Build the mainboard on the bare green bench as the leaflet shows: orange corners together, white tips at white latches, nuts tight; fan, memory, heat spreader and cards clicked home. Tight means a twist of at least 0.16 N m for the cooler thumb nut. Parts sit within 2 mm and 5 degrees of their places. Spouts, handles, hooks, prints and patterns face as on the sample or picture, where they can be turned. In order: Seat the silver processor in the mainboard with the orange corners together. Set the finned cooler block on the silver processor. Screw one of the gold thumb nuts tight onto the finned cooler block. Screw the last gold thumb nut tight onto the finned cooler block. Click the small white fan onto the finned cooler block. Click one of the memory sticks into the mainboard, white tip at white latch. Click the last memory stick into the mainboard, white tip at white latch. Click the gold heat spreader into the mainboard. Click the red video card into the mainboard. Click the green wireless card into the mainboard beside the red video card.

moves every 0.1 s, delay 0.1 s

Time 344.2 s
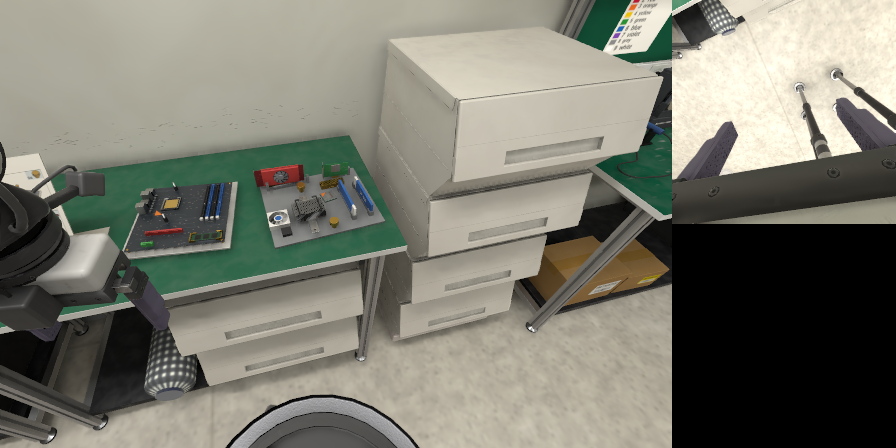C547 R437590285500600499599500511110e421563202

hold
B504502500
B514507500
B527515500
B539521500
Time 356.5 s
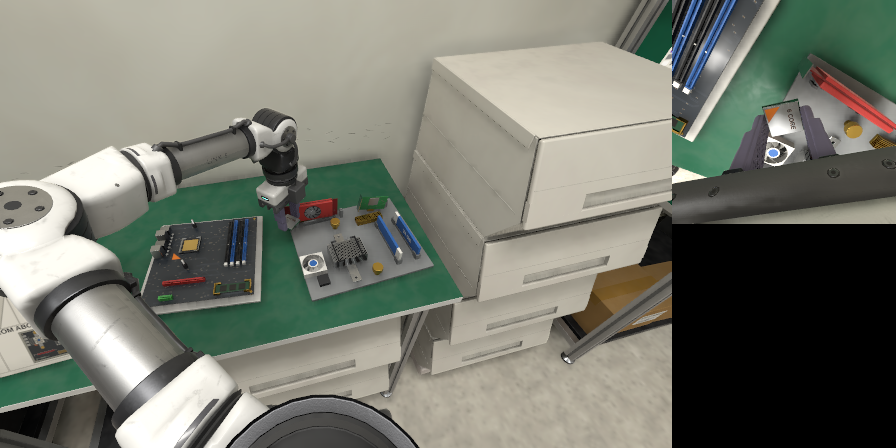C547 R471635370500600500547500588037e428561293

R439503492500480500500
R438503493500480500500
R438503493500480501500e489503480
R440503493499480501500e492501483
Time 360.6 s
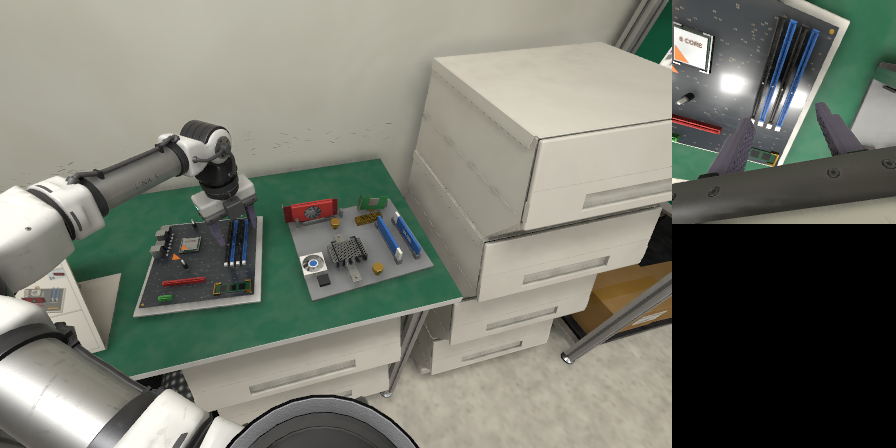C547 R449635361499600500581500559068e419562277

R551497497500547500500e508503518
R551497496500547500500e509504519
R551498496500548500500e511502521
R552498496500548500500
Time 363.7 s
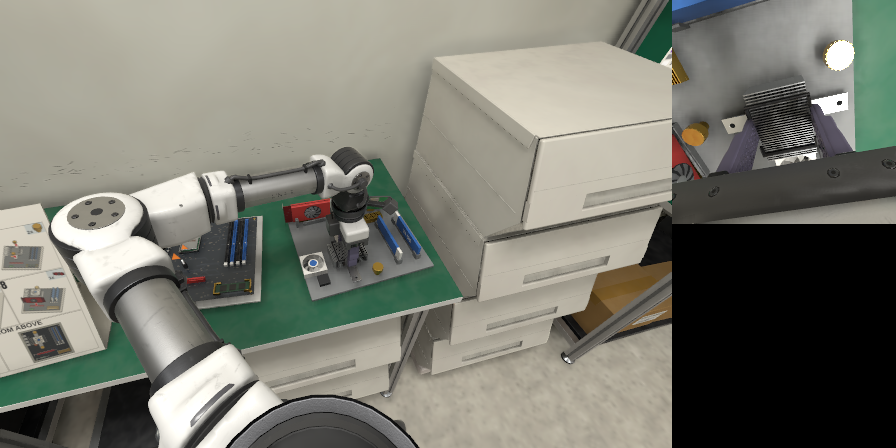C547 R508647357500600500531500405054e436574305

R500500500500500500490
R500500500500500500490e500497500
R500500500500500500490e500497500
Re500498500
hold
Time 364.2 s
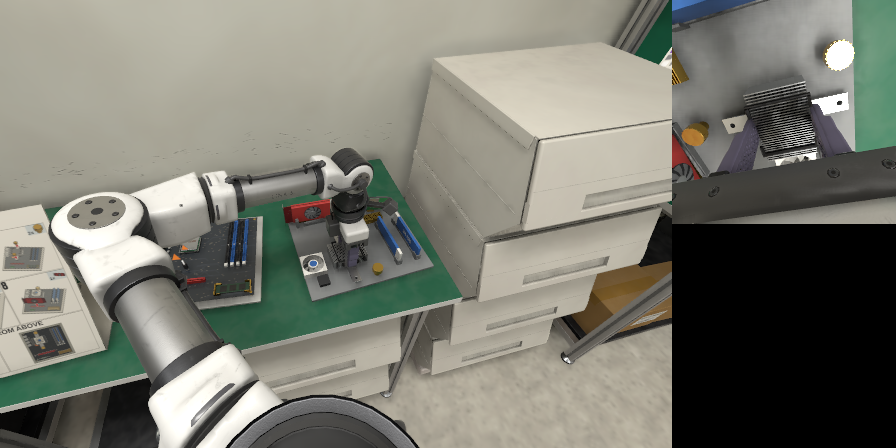C547 R508647357500600500531500405054e436574305

hold
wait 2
R500491500
R498481500
R487474501
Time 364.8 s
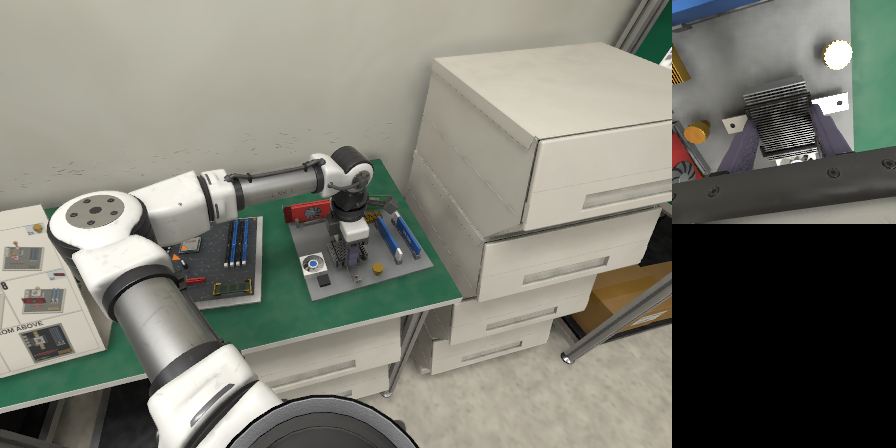C547 R508645357500600500531500405054e436574305

R474474502500501500500e487486483
R457482503500502500500e481490475
R446490504500503500500e477497470
R440495505500503500500e477500468
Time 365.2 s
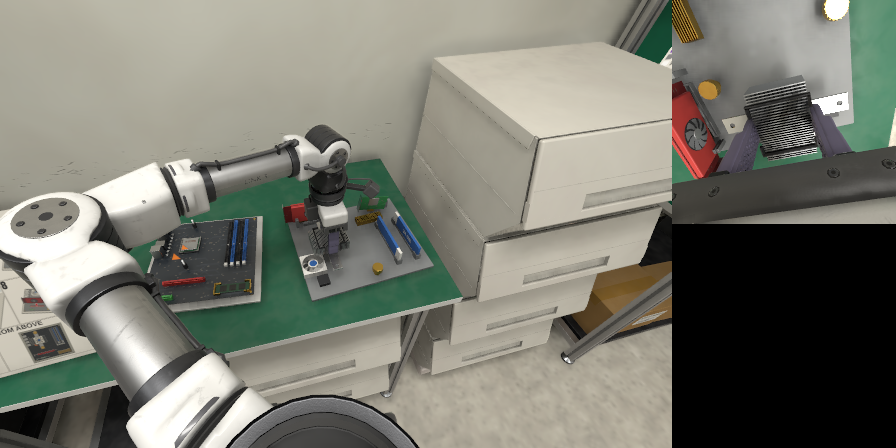C547 R491636358500600500528500404054e428569295

R438496505500503500500e480499469
R438496504500503500500e482501470
R439495504500504500500e485501473
R439496505500504500500e488500476
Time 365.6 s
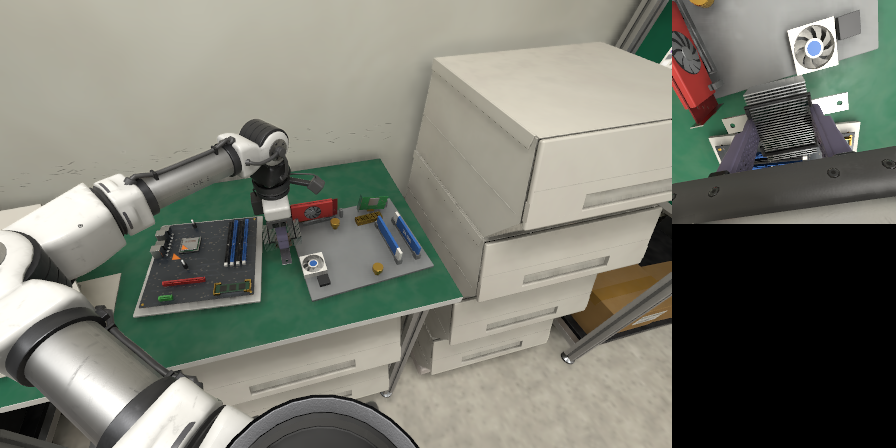C547 R468634360500600499524499403054e422569285

R439496505500503501500
R438496504500503501500
R439496504500503500500e494502486
R440496504500503500500e496501490
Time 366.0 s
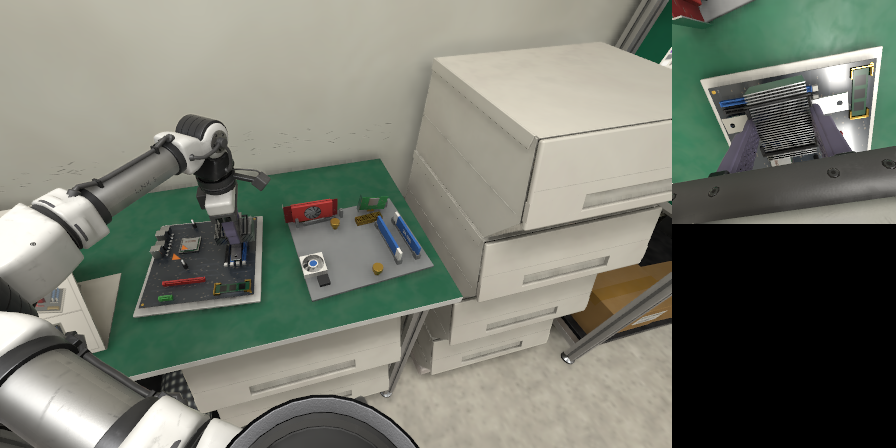C547 R442633361500600499519499402054e417570276

R442497504501503501500e497502493
R451501504501503501500e498504496
R461506503e499506499
R477509502500501500500e500505502
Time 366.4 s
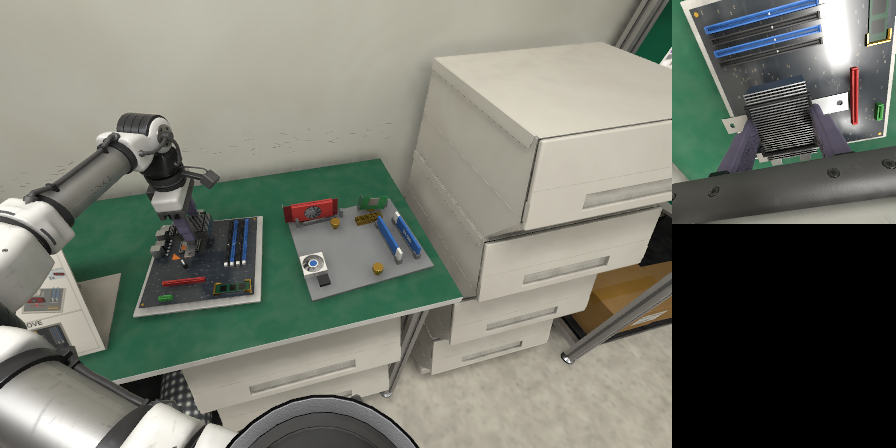C547 R420633363500600500515499401054e416571273

R489510501
R497506500
R500502500
hold
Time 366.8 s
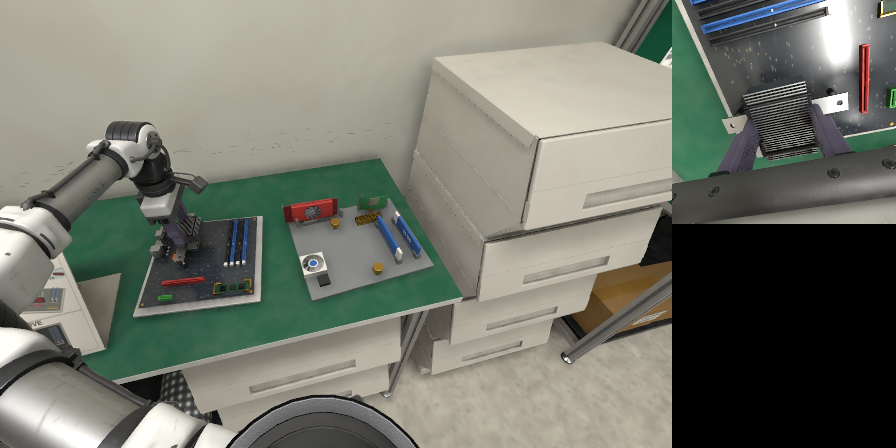C547 R415636363500600499515499401054e416573273

hold
hold
hold
R501499500
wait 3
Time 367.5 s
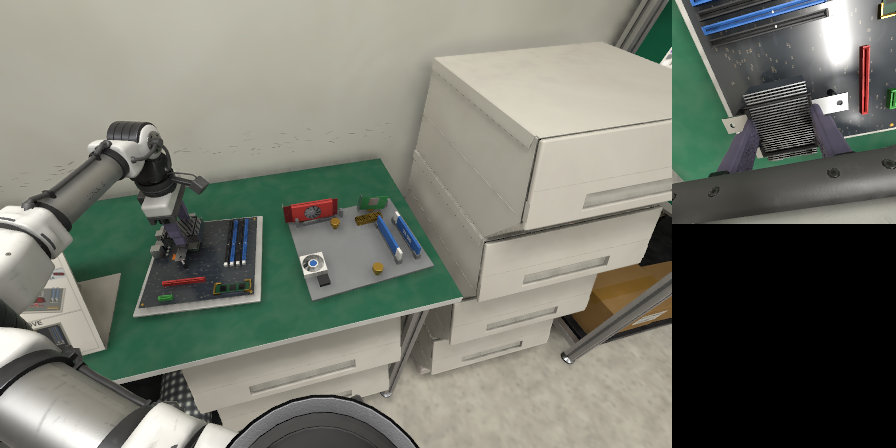C547 R416636363500600499515499401054e416573273

R500501500
R501503500
R501504500499501501500
R501504500
R500504500500500500500
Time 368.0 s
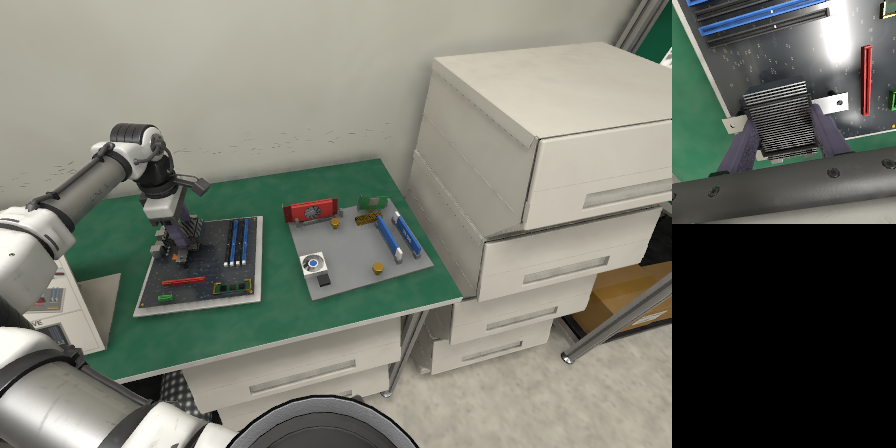C547 R416638363499600499514499401054e416574274

R500505500
R500507499
R500507500
R500505500
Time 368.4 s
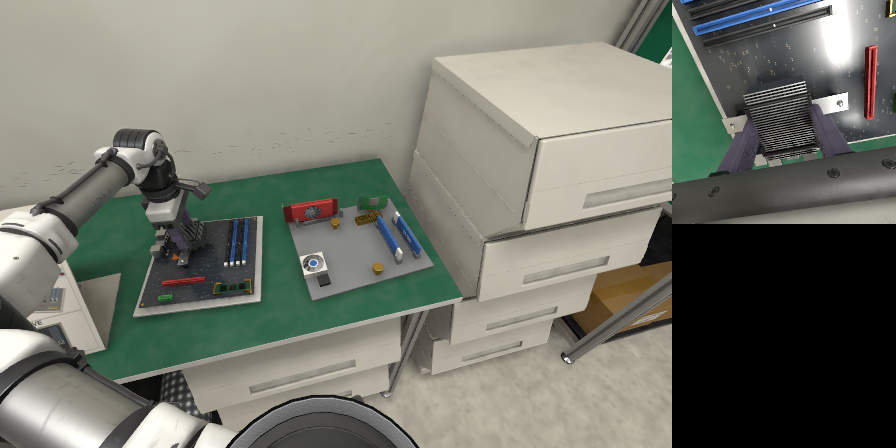C547 R416640363500600499514499401054e416576274

R500504500
R500503500
hold
hold
R500500500
R500500500500500500510
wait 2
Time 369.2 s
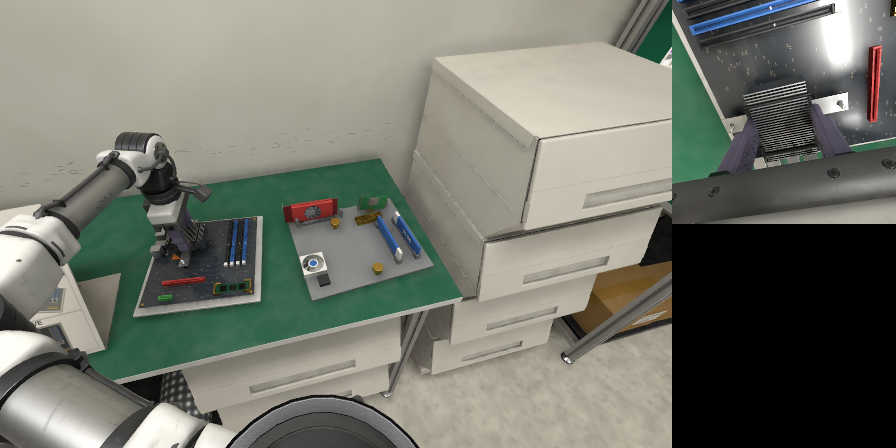C547 R416641363500600499514499401054e416576274

hold
hold
hold
R500499500
hold
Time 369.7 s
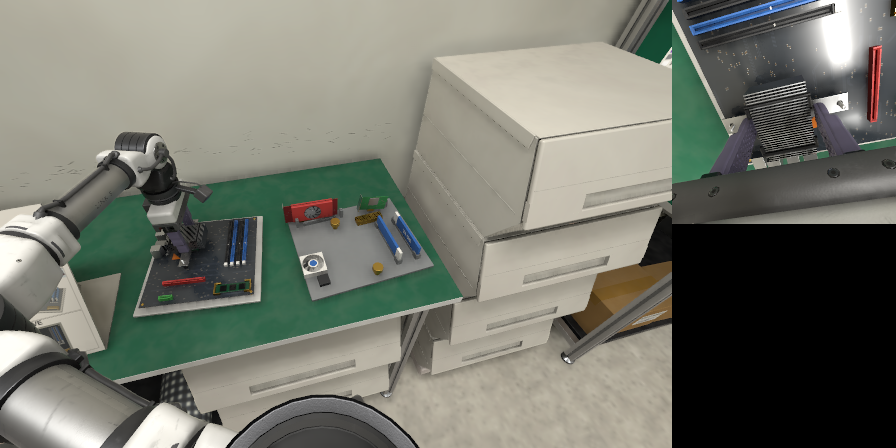C547 R416641363500600499514499401064e416577274

hold
hold
R500490500
R502479499500499500500
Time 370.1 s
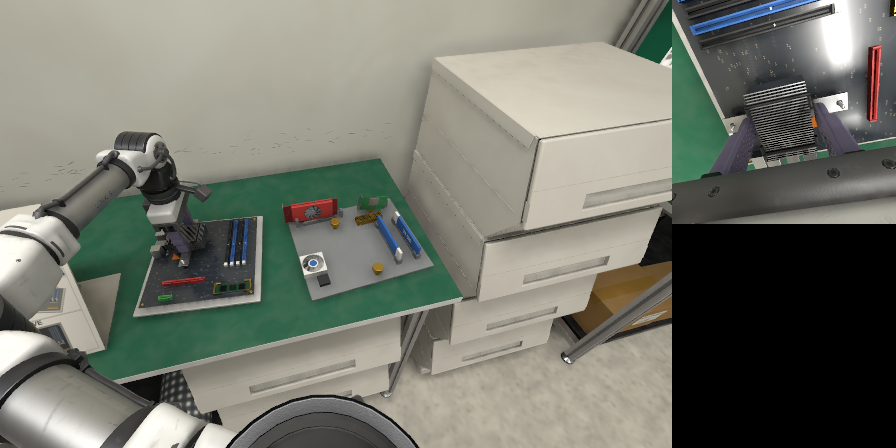C547 R416641363500600499514499401064e416576274

R512470498500493500500e501482498
R525469496500486500472e502477499
R543478494500477500500e502481499
R557490491500469500500e502487500
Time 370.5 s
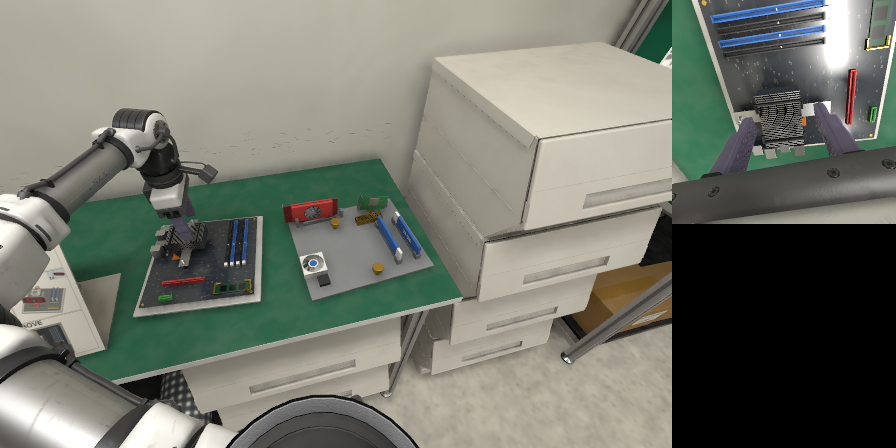C547 R423629362500600499528500404064e416570273

R563500490500465500500e503491504
R565504490499464499500e504492507
R565506490500464499500e506493512
R565506490500464499500e509492517
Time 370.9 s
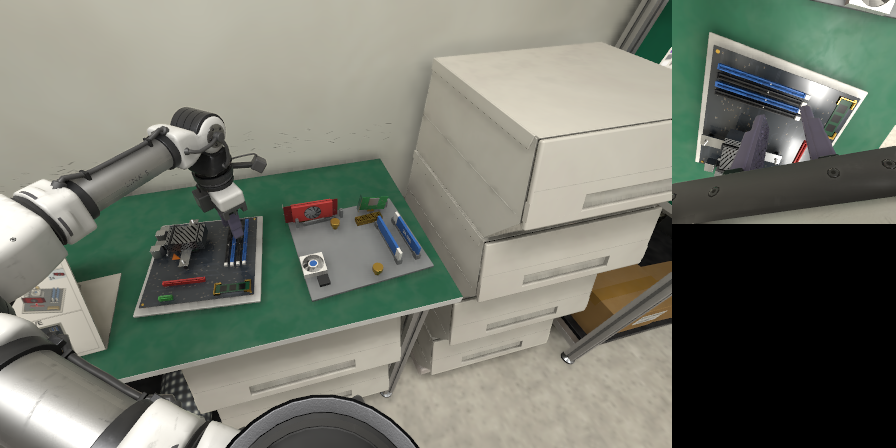C547 R450629358500600499571500429036e417565274

R565505490500464499500e511492520
R565505490500464499500e514490524
R565505490500464499500e516490526
R564505490500463499500e520491530
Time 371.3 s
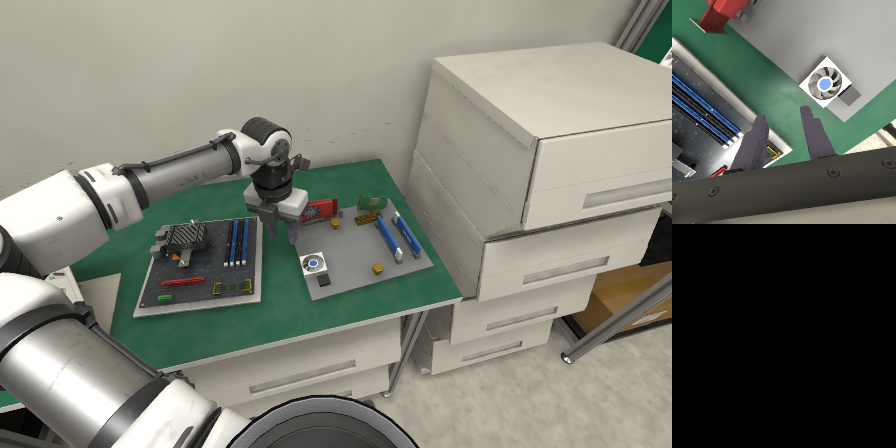C547 R480631354500600500598500480036e424560285

R564505490499463499500e523491532
R564505490499464499500e527490534
R562505490500465499500e530492534
R559505491500467500500e532493533
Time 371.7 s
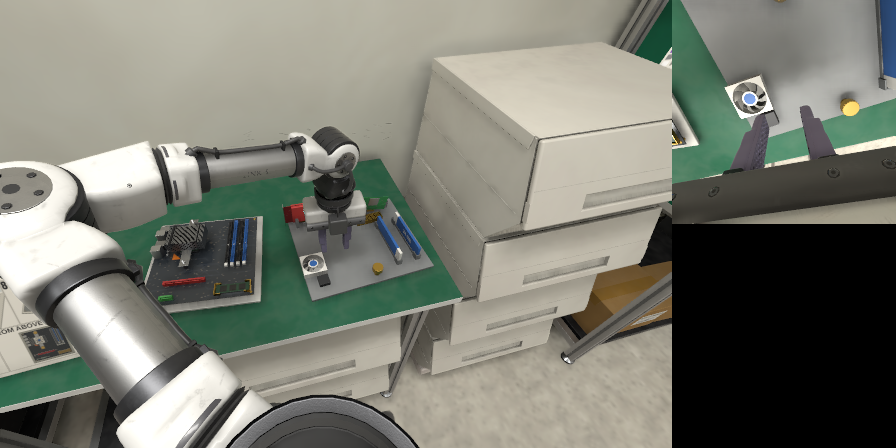C547 R507634349500600500595500532036e435556299

R549508493500472500500e530497529
R538511494500478499500e524500522
R522513496500486499500
R510512499
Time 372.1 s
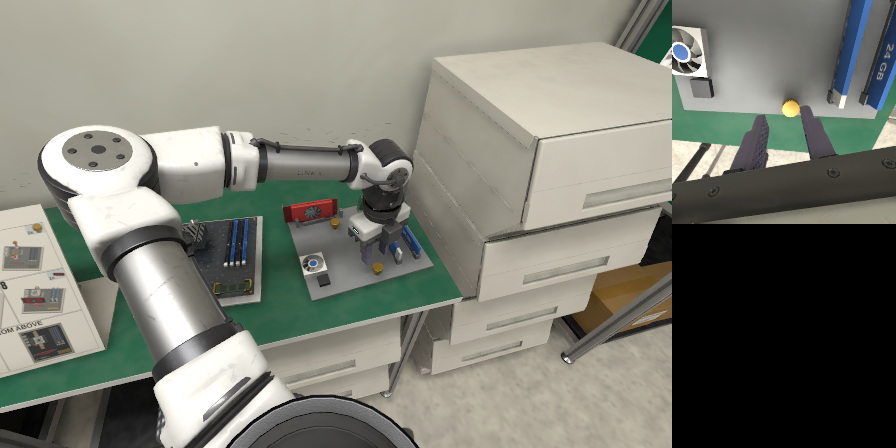C547 R523637347500600500580500559036e444555308

R503508500500498500500
hold
hold
hold
hold
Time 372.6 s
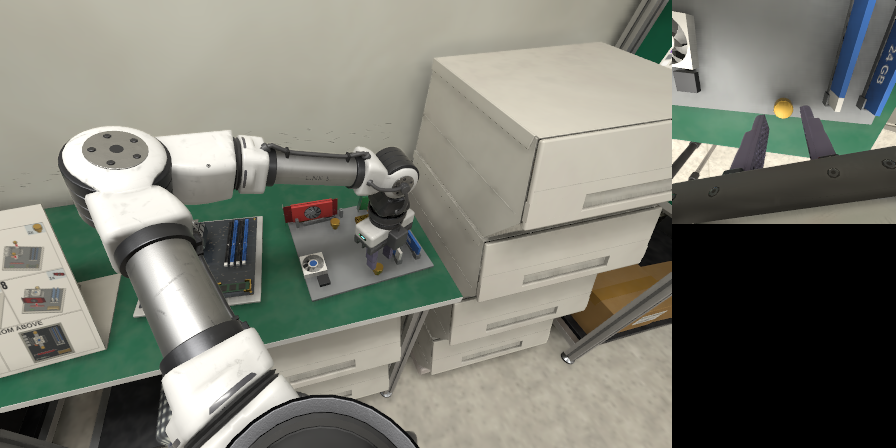C547 R525640347500600500578500562036e446556310

hold
hold
R499500500
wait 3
R500510500
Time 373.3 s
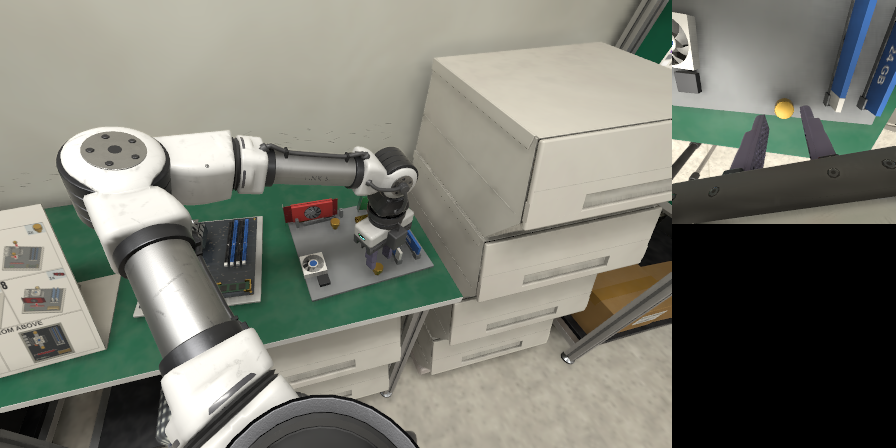C547 R524640347500600500579500562036e446556310

R500519500
R500520500499500501500
R500513500
R500506499
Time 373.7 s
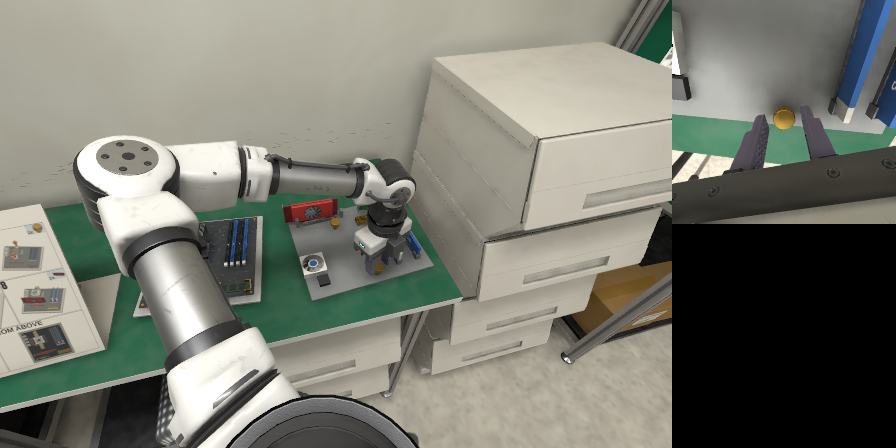C547 R524647347499600500579501562036e447560312

hold
R500500500
R500500501500500500464
hold
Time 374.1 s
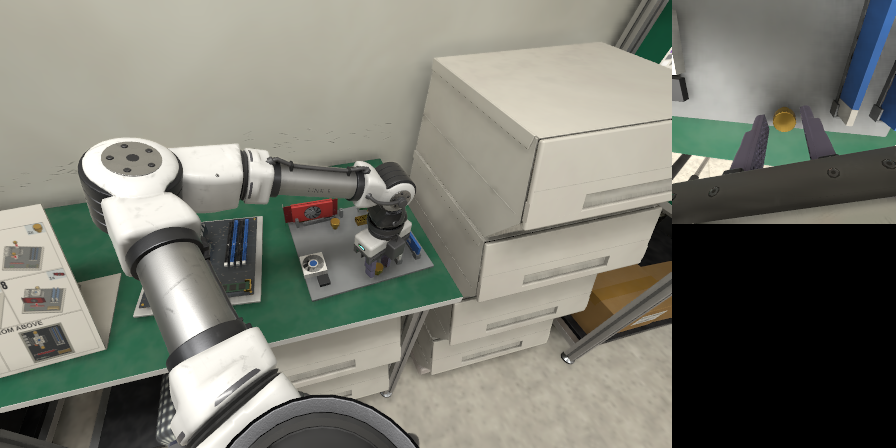C547 R524647347499600500579501562036e447561312

hold
hold
hold
hold
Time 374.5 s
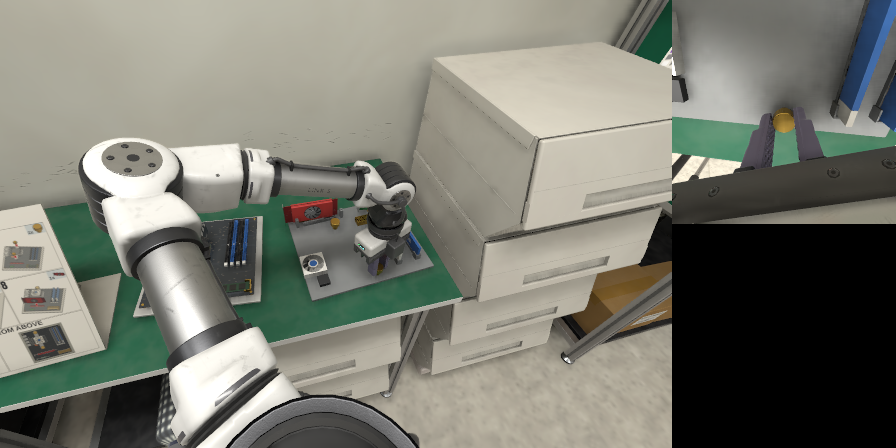C547 R524647347499600500579501562022e447561312

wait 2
R498490500500499500500e498491496
R494479501500497500500e495484491
R478473506500489500500
R461474512500480500500e473496475
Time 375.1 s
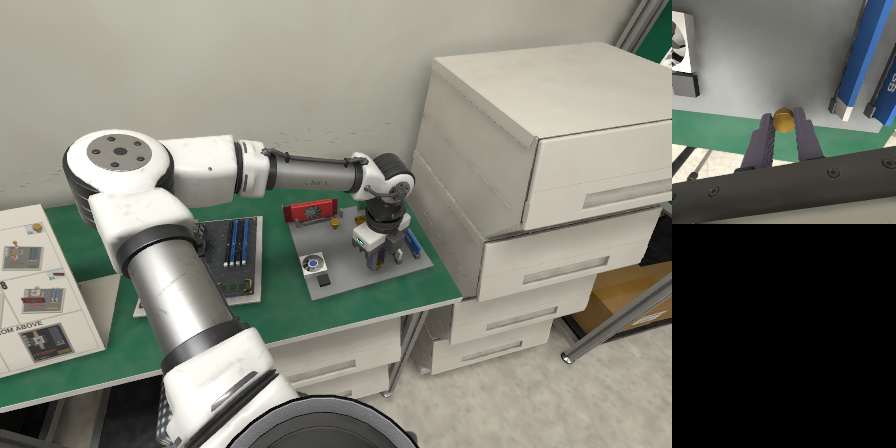C547 R522642347499600500576501565022e446557310

R447480516500473500500e466506470
R440488517500469500500e469504469
R437492518500468500500e475497469
R437493519500467500500e480494471
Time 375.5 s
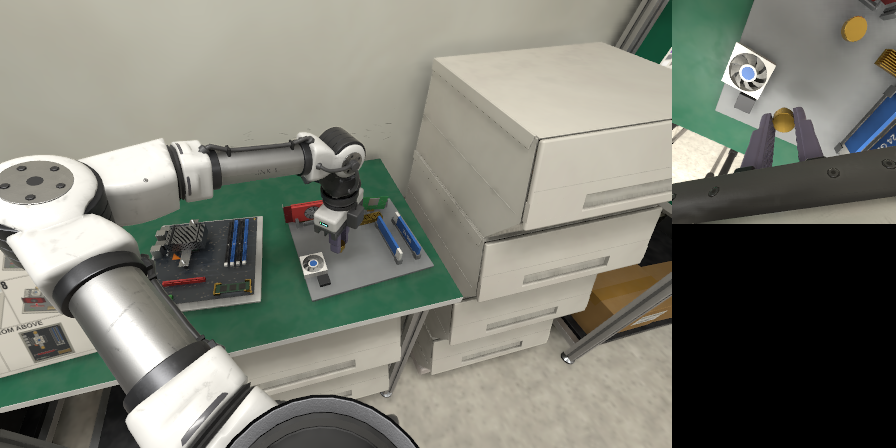C547 R496634355500600500539500592022e431557295

R437493519500467500500e484496475
R436493518500468501500e487496478
R436493518499468501500e490498483
R437493518500467500500e493498487
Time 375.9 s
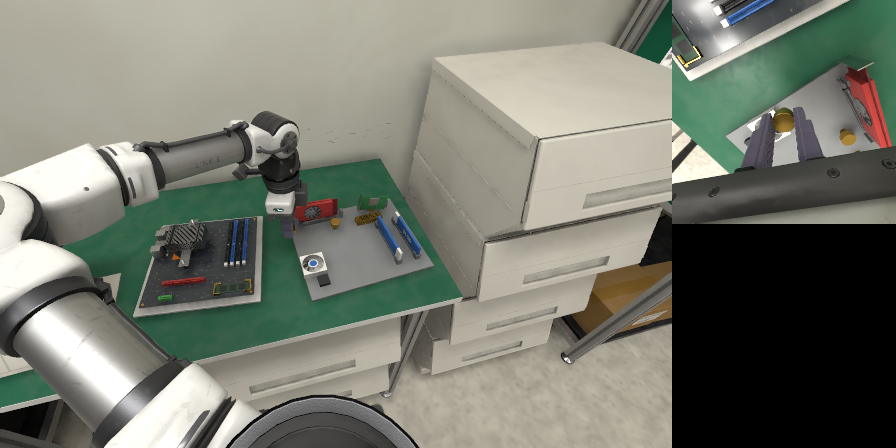C547 R469631362500600499492501600022e426555286

R437493519500467500500e495499490
R437492518500468500500e497500495
R437492518500468501500e499501499
R437493518500468501500e500505504
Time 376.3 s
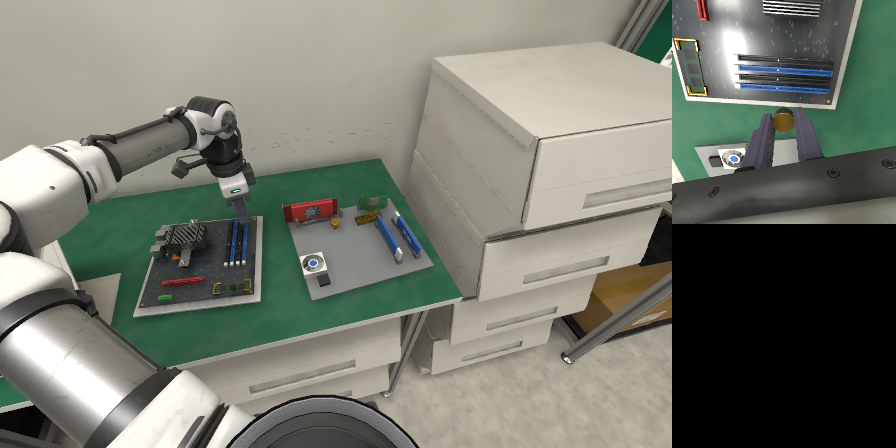C547 R446628369501600499452502588022e424555283

R438497518500468501500e502508509
R441501517500470500500e504510513
R452509514500475501500
R465516511500482501500
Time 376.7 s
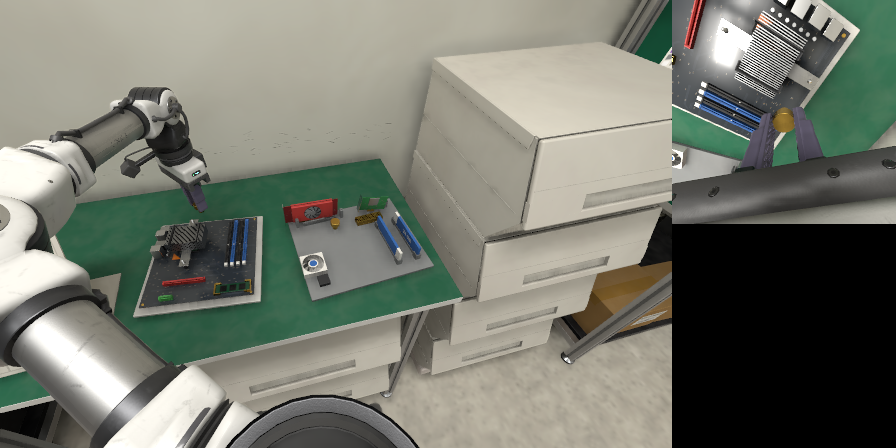C547 R421627376502600499418502558022e425558286

R481519507500490501500
R492516503
R499509501
R501503500500500500500
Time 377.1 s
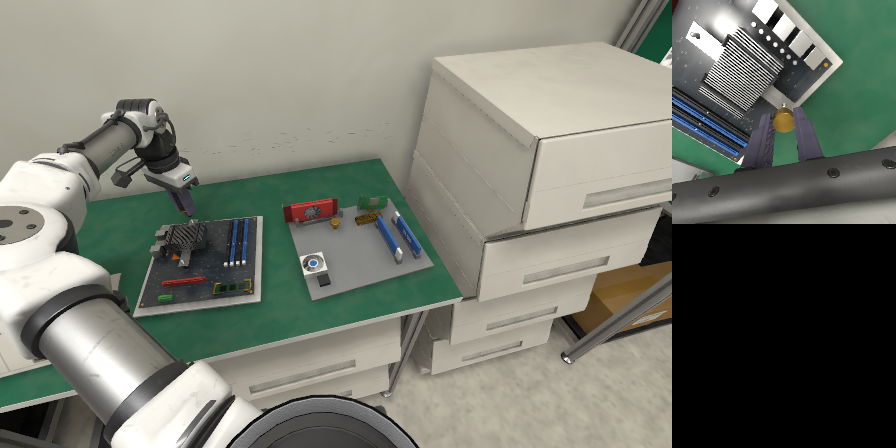C547 R413634378501600499412501547022e426564290

hold
hold
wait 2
R500502501501500501500
R500505501
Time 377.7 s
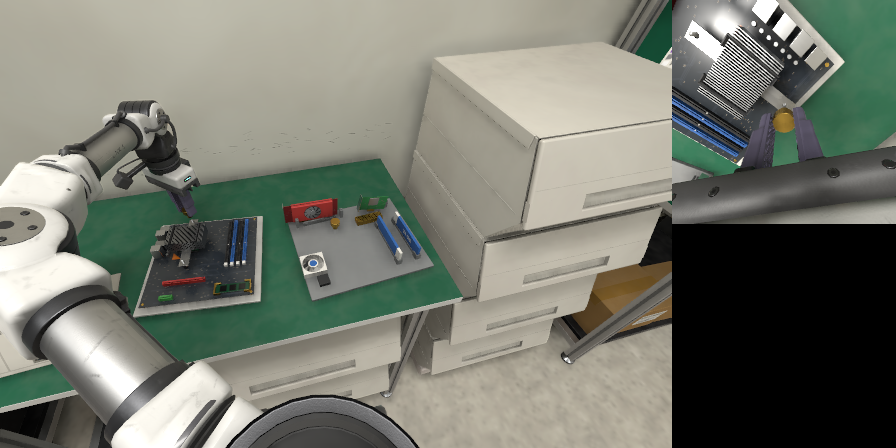C547 R413634379500600499411501546022e426565290

R500506500
R500506500
R500506500
R500506500
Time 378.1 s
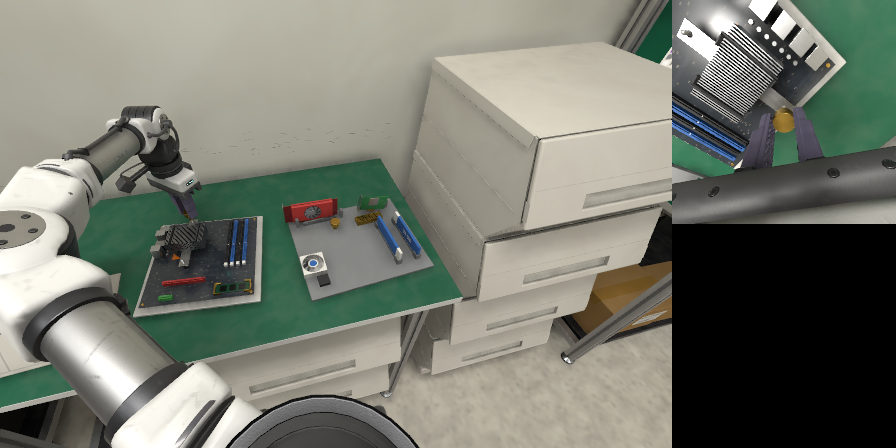C547 R413637379500600500411500546022e425566290

R500507500
R500507500
hold
R500502501500500501500
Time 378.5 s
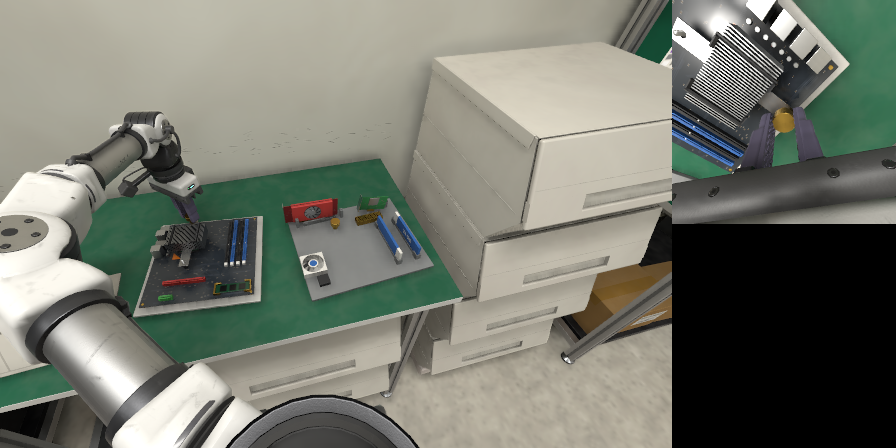C547 R413639379500600500411500546022e425567290

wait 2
R500501500
R500500500500504501500
R500500500500522501500e500498500
R500500500500541501500
R500500500501551501500e498502499
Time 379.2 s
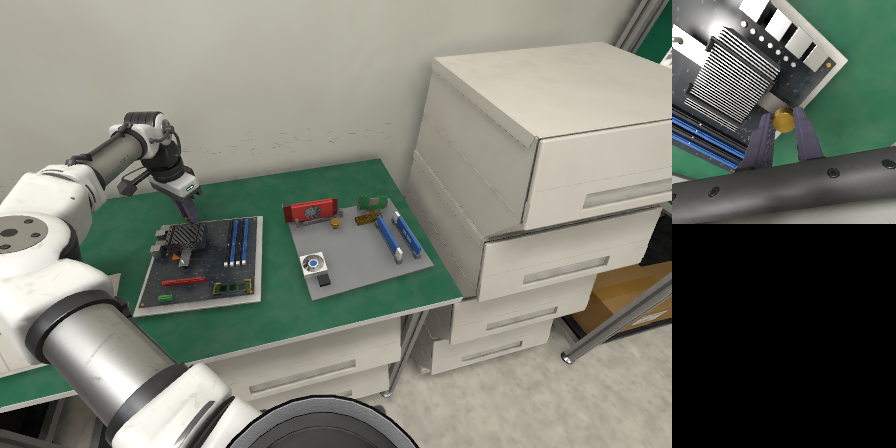C547 R413639378500600500423500564022e425568290

R500500500501553501500
R500500500501554501500
R500500500501554500500e498504498
R500500500501553500500
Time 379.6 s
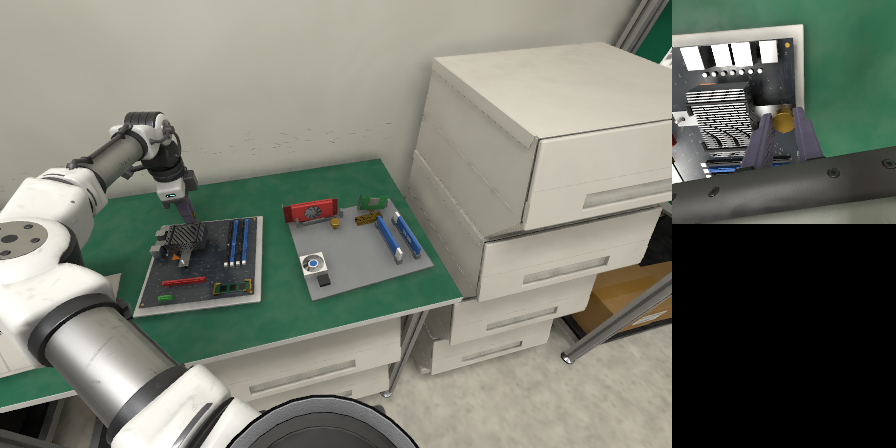C547 R413639378500600500480500598022e424570290

R500500500501553500500
R500500500501553500500e498503497
R500500500501554500500
R500500500501554500500
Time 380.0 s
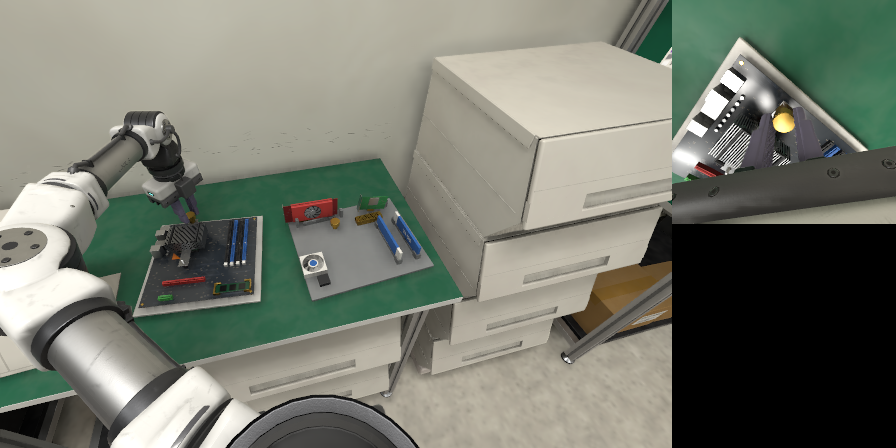C547 R413639379500600500554501584022e424571290

R500500500501553500500e498503497
R500500499501553499500
R500500499501554499500
R500500499501554499500e498503499
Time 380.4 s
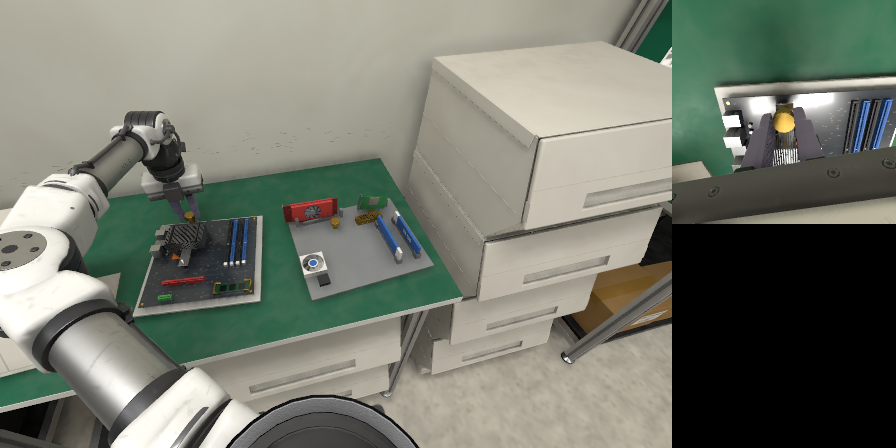C547 R413639379500600500598500522022e424572289

R500500499501553499500
R500500499500553499500
R500500499500553500500e499503498
R500500499500553500500
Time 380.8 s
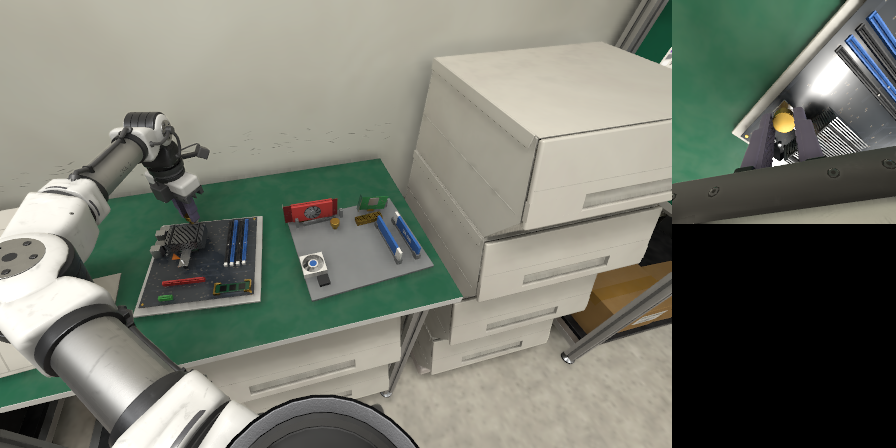C547 R413639379500600500585500447022e423575289

R499500499500554500500e500501501
R499500499500554500500
R499500500500553500500
R499500500500553500500e500502500
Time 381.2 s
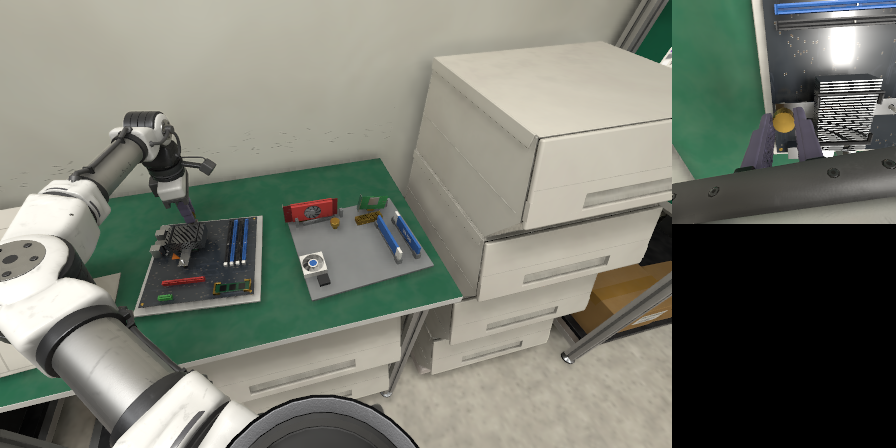C547 R413639379500600500523500403022e423575289

R499500500500553500500
R499499500500554500500e500501499
R499499500500554500500
R499499500500553500500e500501499
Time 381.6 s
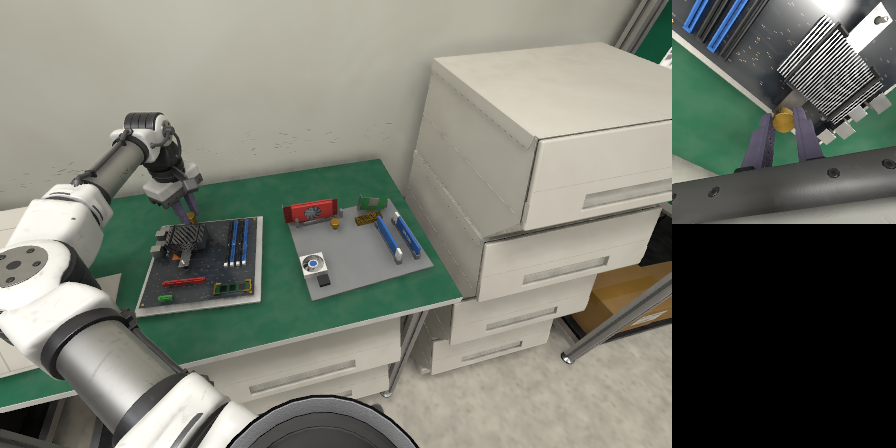C547 R413640378500600499440500420022e423578289

R499500500500549500510
R499500500500532500500
hold
R499499500500502500500
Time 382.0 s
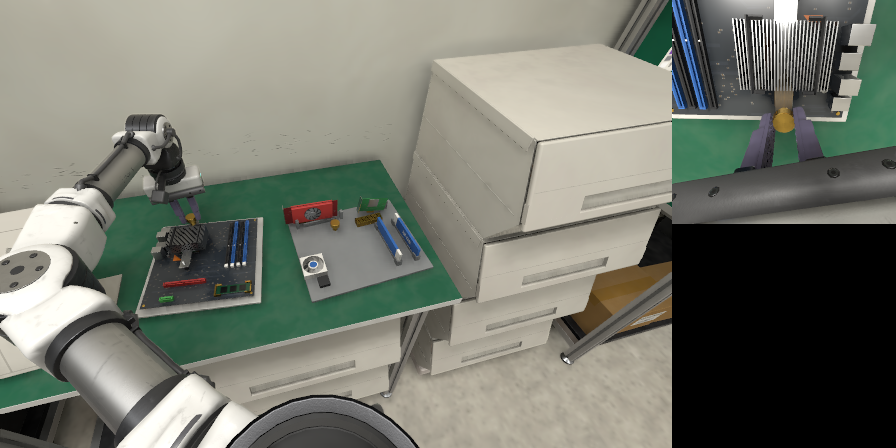C547 R413640378500600499407500464022e423579289

hold
R501500501
R501500501500496500500
R501500500500477500500e500497498
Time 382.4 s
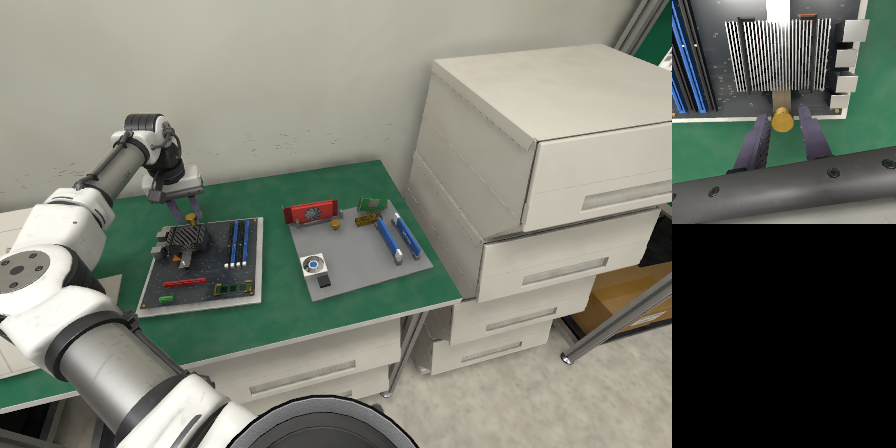C547 R413640378500600499406500466032e423579289

R500500500500456500500
R500500500500445500500e500497499
R500500500500443500500
R500500500500443500500e500497499
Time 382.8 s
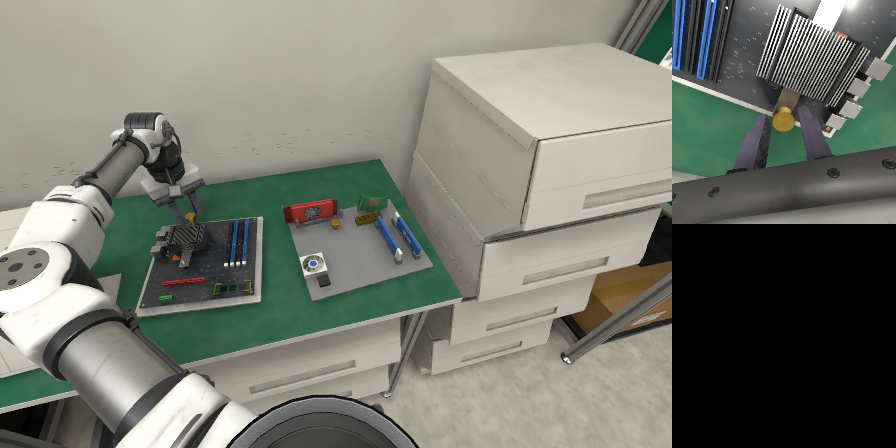C547 R413640379500600499444500417032e423578289

R500501500500443500500
R500500500500443500500e500496500
R500500500500442500500
R500499500500442500500e501494501
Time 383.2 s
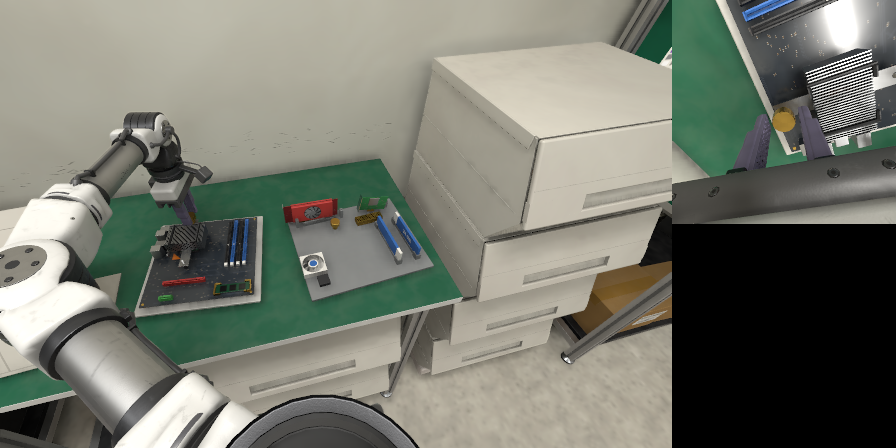C547 R413640378500600500514500401032e423576289

R500500500500443499500
R500499500500443499500e500496500
R500500500500443500500
R500500500500443500500e500496501
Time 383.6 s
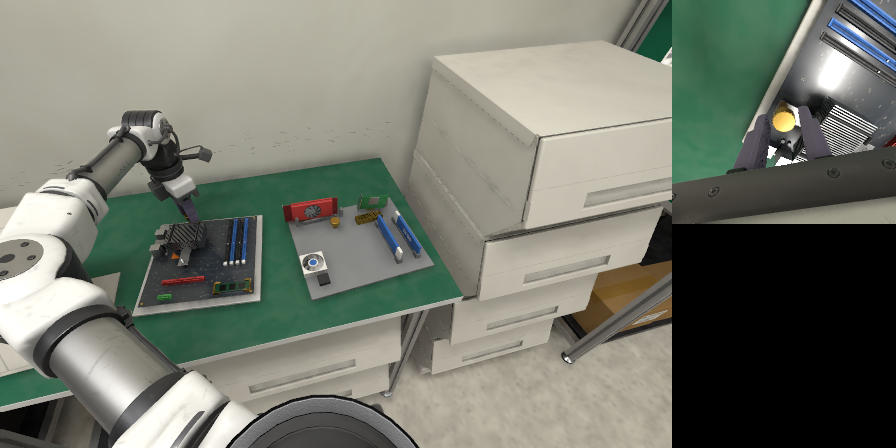C547 R413639378501600500583500444032e423574289

R500501500500443500500
R500500500500443499500e501494502
R500500500500443499500
R500499500500443500500
